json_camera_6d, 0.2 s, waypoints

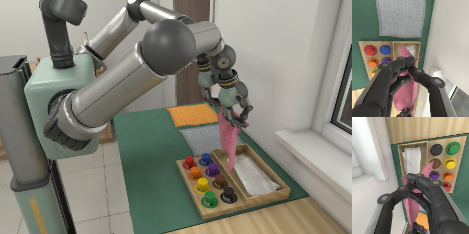R 215 13 899, 35 78 51, -90 44 -6, 0, tips 0 -2 143, 23 1 144, 0 14 149, -23 0 143. L 165 -62 1055, 36 78 51, 90 -44 4, 0, tips 0 4 142, 23 0 143, 0 -13 148, -23 -2 144. Base. Camera 721, -2 -89 -46
{"right": {"position": [0.215, 0.013, 0.899], "rotation": [0.268, 0.442, -0.856, -0.898, 0.437, -0.055], "gripper": 0.000, "thumb": [0.000, -0.002, 0.143], "index": [0.023, 0.001, 0.144], "middle": [0.000, 0.014, 0.149], "ring": [-0.023, 0.000, 0.143]}, "left": {"position": [0.165, -0.062, 1.055], "rotation": [-0.259, -0.444, 0.858, 0.897, -0.440, 0.043], "gripper": 0.000, "thumb": [0.000, 0.004, 0.142], "index": [0.023, 0.000, 0.143], "middle": [0.000, -0.013, 0.148], "ring": [-0.023, -0.002, 0.144]}, "base": [0.000, 0.000, 0.000]}

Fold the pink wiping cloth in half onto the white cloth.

{"right": {"position": [0.223, 0.030, 0.883], "rotation": [0.267, 0.440, -0.857, -0.898, 0.437, -0.056], "gripper": 0.000, "thumb": [0.000, 0.008, 0.137], "index": [0.023, 0.001, 0.144], "middle": [0.000, -0.002, 0.143], "ring": [-0.023, -0.001, 0.143]}, "left": {"position": [0.173, -0.046, 1.040], "rotation": [-0.258, -0.443, 0.859, 0.896, -0.441, 0.042], "gripper": 0.000, "thumb": [0.000, -0.005, 0.138], "index": [0.023, -0.001, 0.143], "middle": [0.000, 0.000, 0.143], "ring": [-0.023, -0.001, 0.144]}, "base": [0.000, 0.000, 0.000]}
